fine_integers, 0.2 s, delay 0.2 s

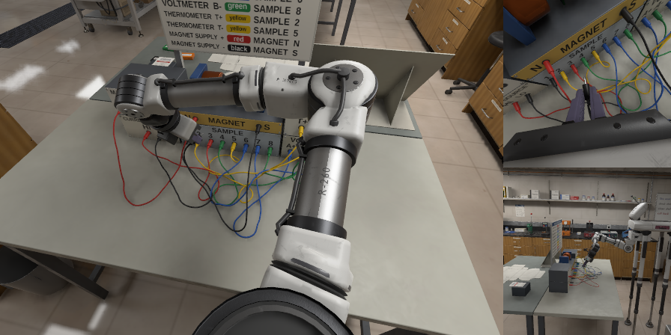R 707 273 147, 49 -18 -85, -34 -94 0, 11. Base. Head 12 49. Camera 246 16 599, 65 14 -75, 21 -98 0
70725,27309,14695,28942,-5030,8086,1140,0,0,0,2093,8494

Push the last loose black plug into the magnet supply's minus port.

72659,37912,15451,29967,-1374,8420,43,-2,-1,0,2113,8467
